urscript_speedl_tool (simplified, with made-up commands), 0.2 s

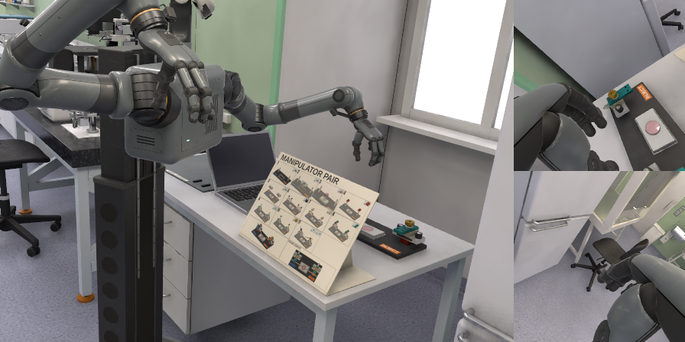R -122 184 901, 0 100 1, 82 0 -58, 96, tips 17 -13 122, 29 106 123, 6 107 125, -18 107 121. L 402 478 1676, 1 100 -1, -69 1 73, 42, tips 17 -18 123, 26 -76 125, 6 -76 124, -13 -40 67. Base. Camera 715, 2 31 95, 100 -7 0

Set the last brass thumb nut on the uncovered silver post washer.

right: speedl(in_tool([0.000, 0.000, 0.000, 0.00, 0.00, 0.00]), a=5)
right: rq_move(0)
right: set_thumb([0.000, 0.000, 0.000])
right: set_index([0.000, 0.000, 0.000])
right: set_middle([0.000, 0.000, 0.000])
right: set_ring([0.000, 0.000, 0.000])
left: speedl(in_tool([-0.031, 0.275, -0.102, -0.02, -0.03, -0.46]), a=5)
left: rq_move(142)
left: set_thumb([0.000, 0.000, 0.000])
left: set_index([0.000, 0.000, 0.000])
left: set_middle([0.000, 0.000, 0.000])
left: set_ring([0.000, 0.000, 0.000])
set_base([0.000, 0.000, 0.00])
